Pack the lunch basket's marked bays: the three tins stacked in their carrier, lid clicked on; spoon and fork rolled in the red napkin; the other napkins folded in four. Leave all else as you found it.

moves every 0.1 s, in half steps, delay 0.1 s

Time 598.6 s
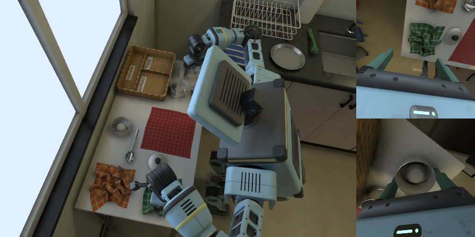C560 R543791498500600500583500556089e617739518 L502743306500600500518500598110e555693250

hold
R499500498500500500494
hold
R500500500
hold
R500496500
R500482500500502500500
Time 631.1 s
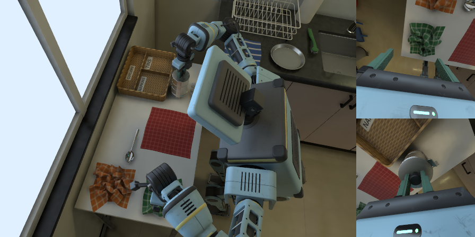C560 R524760464500600500565500576026e581724511 L502743306500600500518500598110e555693250

R500472500
R502460499
R501452498
R499448498
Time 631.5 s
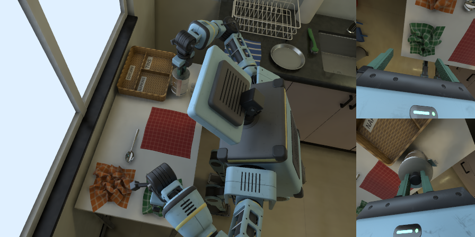C560 R525754464500600500565500576026e580721510 L502743306500600500518500598110e555693250

R500448500
R499452504e498476492
R494454508
R485468521
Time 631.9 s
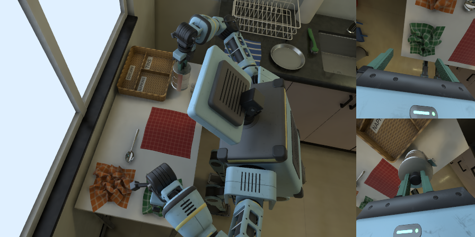C560 R524743464500600500565500576026e579717509 L502743306500600500518500598110e555692250

R477486534
R472496540
R472498540
R472498540
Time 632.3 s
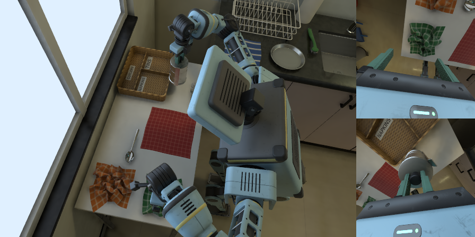C560 R519740471500600500565500576026e578717509 L502743306500600500518500598110e555693250

R472498540
R472498540
R474496539
R474496539
